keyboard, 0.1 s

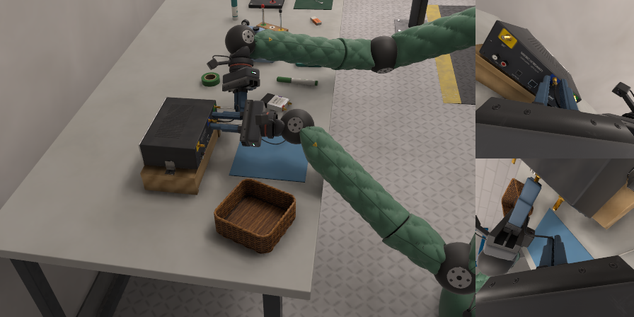R -44 767 1098, -5 70 -71, -65 52 56, 2. L -105 734 1031, -98 0 21, 18 -54 82, 20. Camera 1710, -4 64 77, 100 7 0

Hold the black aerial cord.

R> x2
